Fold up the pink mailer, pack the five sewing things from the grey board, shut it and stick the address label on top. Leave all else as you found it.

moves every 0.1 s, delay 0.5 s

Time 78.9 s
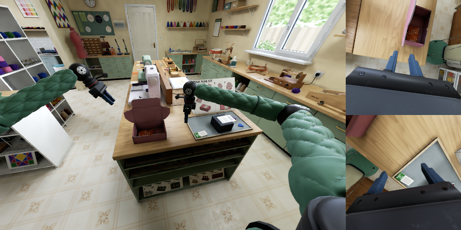C537 R527628410500600500531500595091e636582352 L405595406550587507520497402030e327576289 E486536

R564501522501513500500
R563501522500513499500
R563502523500513499494
R563502523501512500500e507497492
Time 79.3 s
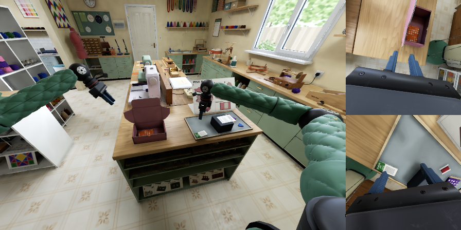C537 R554629421500600500548500588089e650579341 L405595406549587507520497402030e326576289 E486536

R564501523501512500500e504497496
R565501523500513499500e501498499
R562502522500513499500
R546500516501510499500
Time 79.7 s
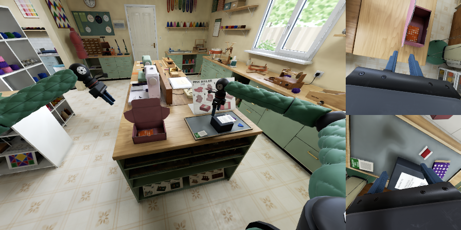C537 R581631431500600499564500577088e659577332 L405595406549587507520497402030e326576289 E486536

R520499507
hold
hold
R498498498
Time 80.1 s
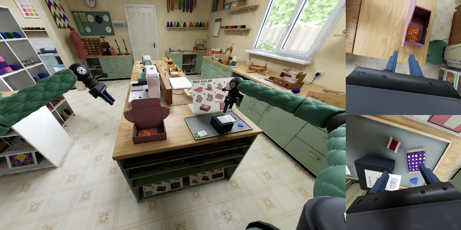C537 R609632442500600499577501563082e663574327 L405595406549587507520497402030e326576289 E486536

hold
R500503499
R499518499
R498534499
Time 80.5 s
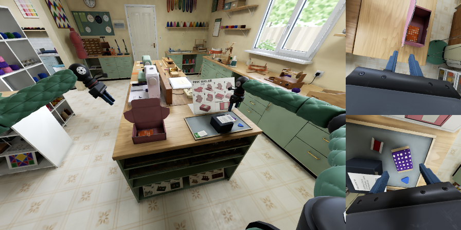C537 R618633445500600500581500558082e664574326 L405595406549587507520497402030e326576289 E486536

R498542499
R499541499500500500497
R500530498e491511509
R499518498501500500507e493507507
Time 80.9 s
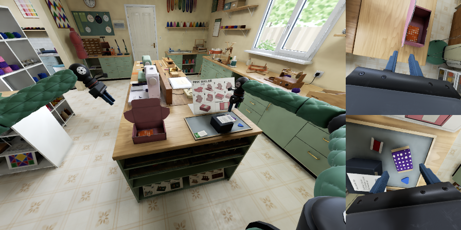C537 R618636445501600500581499559082e664575326 L405595406549587507520497402030e326576289 E486536

R499507498e493506508
R500503498500500500500e493507507
Re493504508
hold
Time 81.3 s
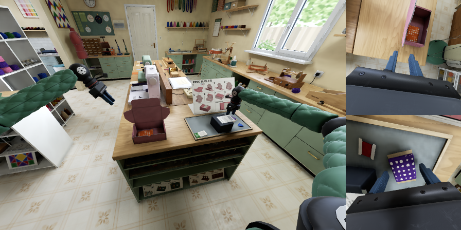C537 R617653445500600500581500559079e662580326 L405595406549587507520496402030e326576289 E486536

hold
R499498499500500500483
hold
hold
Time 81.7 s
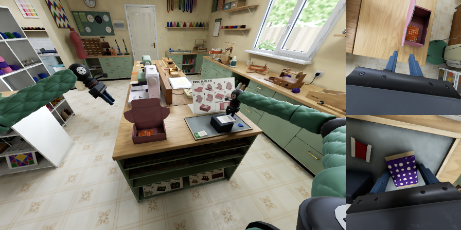C537 R617656445500600500581500559079e662581327 L405595406549587507520497402030e326576289 E486536

hold
R499493499
R499472499500500500495
R499451499
R499445498
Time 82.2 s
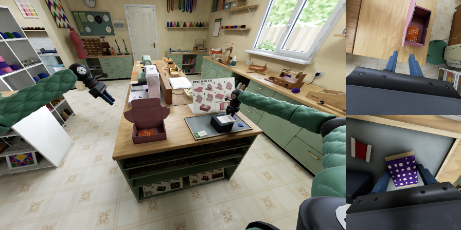C537 R617656445500600500581500559068e662581327 L405595406549587507520497402030e326576289 E486536

R497451497
R492466496
R486479495
R477488491e493498510
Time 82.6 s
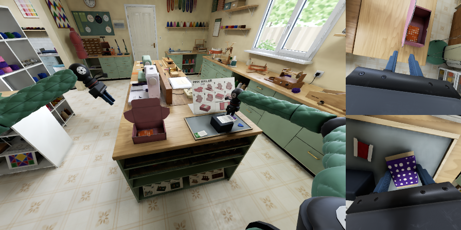C537 R617652445500600500581500559067e662579326 L405595406549587507520496402030e326576289 E486536

R471491489
R480494491
hold
hold
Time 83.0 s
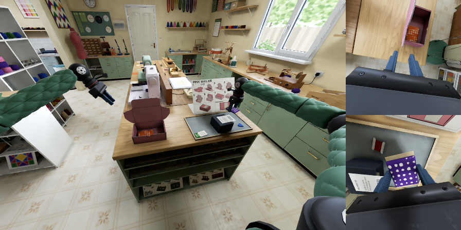C537 R615632444500600500581500559067e664575326 L405595406549587507520497402030e326576289 E486536

hold
R474498490500494500500
R449497481500489500500
R436496476501487500500
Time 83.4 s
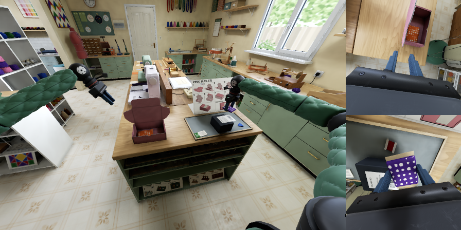C537 R607629441500600500581500559067e663573326 L405595406549587507520496402030e326576289 E486536

R437495475500487500500
R438496475500486500500e481505522
R439497476500486500500
R440497477500487501500
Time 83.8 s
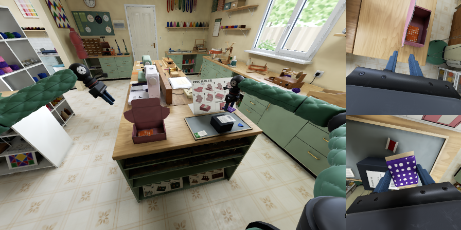C537 R603629440500600500579501561067e663574327 L405595406549587507520497402030e326576289 E486536

R437497476499487501500
R438496476499487500500
R437496476500487500500e468509529
R439496477500487500500e468507528
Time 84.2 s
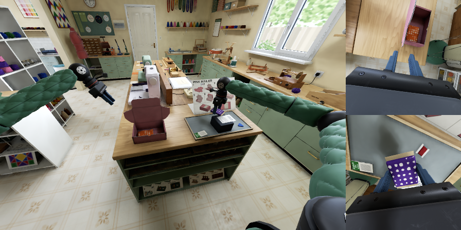C537 R577628430501600500566499575067e659576332 L405595406549587507520496402030e326576289 E486536

R437496476500486500500e463509530
R439498477500487500500e460510530
R438498478500487500500e457511530
R438498480500487500500e454510530
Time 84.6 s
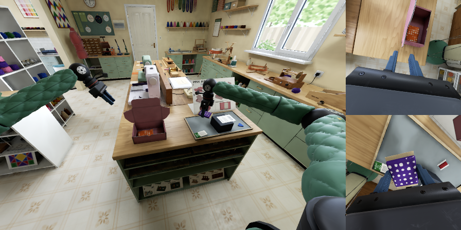C537 R551628420500600500550500587067e650579341 L405595406549587507520496402030e326576289 E486536

R438499482500487500500e449509530
R436499484500487501500e446508529
R435500485500486501500e444508527
R437501487500487500500e441508525
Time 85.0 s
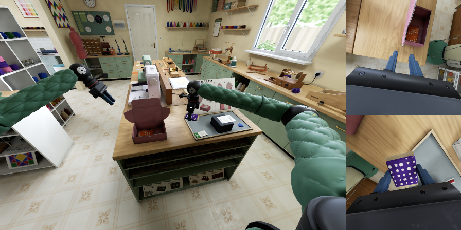C537 R526627410500600500532500595067e638582351 L405595406549587507520496402030e327576289 E486536

R436501488500487500500e439508523
R435502488500487501500e438507520
R437503488500487501500
R443506490501489501500
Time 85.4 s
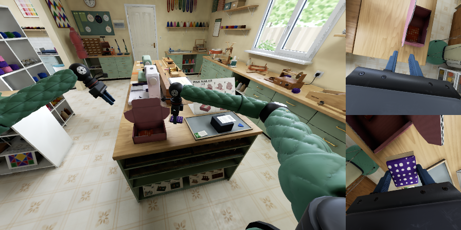C537 R496628402500600500511500599067e613585365 L405595406550587507520496402030e327576289 E486536

R450511491501491500500
R467515496500494500500
R481521499
R492536501
